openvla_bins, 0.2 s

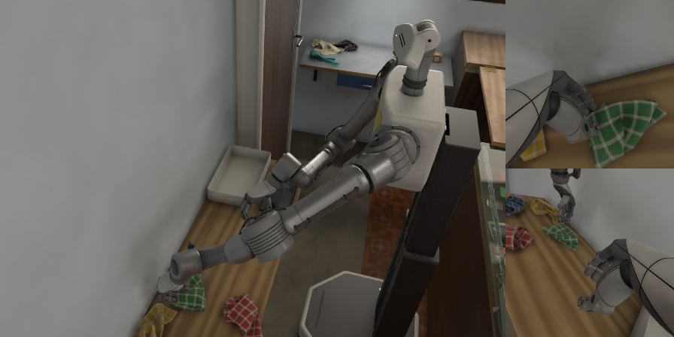R 12 183 1658, -5 86 51, -97 8 -24, 40, tips 14 23 134, 25 78 135, 7 79 136, -11 79 131. L -243 410 1513, 29 58 76, 96 -21 -20, 22, tips 16 -33 133, 25 -71 135, 6 -71 134, -12 -72 131. Base. Camera 1371, 1 -75 -66

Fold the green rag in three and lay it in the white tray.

128 128 128 128 128 128 97 128 128 128 128 128 128 128 128 128 128 128 128 128 132 133 129 129 127 62 128 128 128 128 128 128 128 128 129 128 128 128 128 128 128
